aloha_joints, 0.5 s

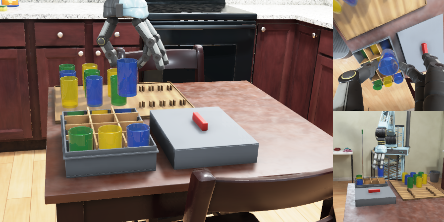R joints -8 38 -6 95 5 45 1, 778 41 985, 4 0 -100, 100 -2 4, 48, tips 0 -37 176, 30 97 176, 0 35 178, -30 96 176. Torso joints 534. Camera 1056 -1082 1247, -14 93 -33, 99 16 3
[-0.131, 0.661, -0.102, 1.657, 0.082, 0.786, 0.017, 0.32, 0.000, -0.037, 0.176, 0.030, 0.097, 0.176, 0.000, 0.035, 0.178, -0.030, 0.096, 0.176, 0.534]

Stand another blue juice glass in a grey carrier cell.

[0.023, 0.732, -0.083, 1.546, 0.082, 0.817, -0.153, 0.22, 0.000, -0.023, 0.173, 0.030, 0.096, 0.176, 0.000, 0.013, 0.173, -0.030, 0.096, 0.176, 0.534]
